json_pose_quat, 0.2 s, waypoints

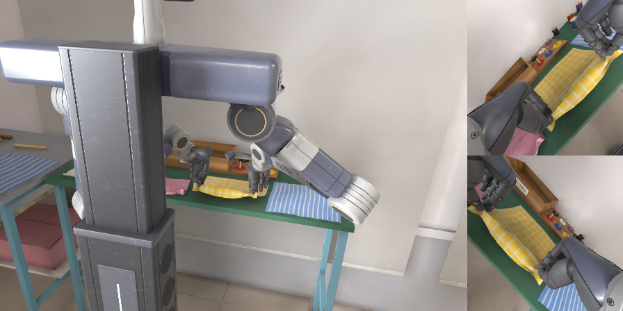R 390 -183 58, 3 0 -100, 97 25 3, 0, tips 15 37 123, 21 44 123, 4 46 125, -13 47 122, -28 49 109. L 394 4 58, 3 -1 -100, -96 28 -3, 0, tips 15 -32 124, 19 -45 124, 4 -43 123, -13 -47 121, -28 -49 110. Base. Camera -635 -315 631, 90 18 -40, 21 -98 4
{"right": {"position": [0.390, -0.183, 0.058], "rotation": [0.011, 0.613, 0.790, 0.010], "gripper": 0.000, "thumb": [0.015, 0.037, 0.123], "index": [0.021, 0.044, 0.123], "middle": [0.004, 0.046, 0.125], "ring": [-0.013, 0.047, 0.122], "little": [-0.028, 0.049, 0.109]}, "left": {"position": [0.394, 0.004, 0.058], "rotation": [0.010, -0.601, 0.799, -0.013], "gripper": 0.000, "thumb": [0.015, -0.032, 0.124], "index": [0.019, -0.045, 0.124], "middle": [0.004, -0.043, 0.123], "ring": [-0.013, -0.047, 0.121], "little": [-0.028, -0.049, 0.110]}, "base": [0.000, 0.000, 0.000]}

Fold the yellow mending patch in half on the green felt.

{"right": {"position": [0.390, -0.184, 0.062], "rotation": [0.017, 0.613, 0.790, 0.011], "thumb": [0.017, 0.049, 0.119], "index": [0.020, 0.037, 0.120], "middle": [0.004, 0.043, 0.123], "little": [-0.028, 0.048, 0.109]}, "left": {"position": [0.395, 0.004, 0.062], "rotation": [0.013, -0.601, 0.799, -0.011], "thumb": [0.017, -0.049, 0.119], "index": [0.020, -0.038, 0.120], "middle": [0.004, -0.042, 0.122]}}
